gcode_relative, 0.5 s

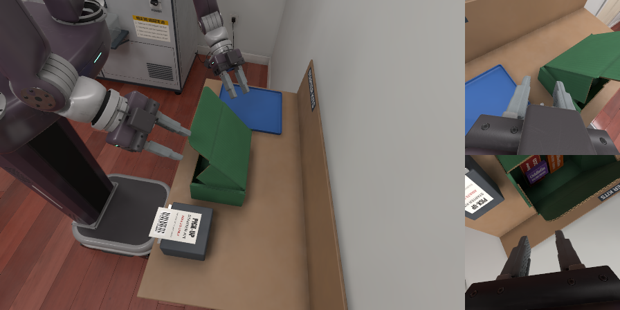R 408 -127 281, 73 19 -66, 10 92 38, 42. L 506 189 182, 55 -57 -62, -72 -70 0, 40. Base. Camera 520 -401 656, 0 58 -81, 98 14 10

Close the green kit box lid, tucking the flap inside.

T1 G91 G1 X-7.8 Y33.7 Z1.4 A-29.9 B-3.1 C26.8 S41.8
T2 G91 G1 X70.1 Y-50.9 Z-9.8 A8.2 B6.9 C-19.8 S39.8
